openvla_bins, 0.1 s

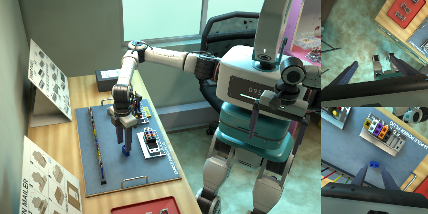R -151 156 1441, -2 82 58, 61 47 -64, 51. L 357 111 1099, -2 81 58, -86 -31 40, 128. Base. Camera 1035, 2 -81 -58

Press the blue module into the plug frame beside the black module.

128 128 128 128 128 128 102 128 128 128 128 128 128 255 128 128 128
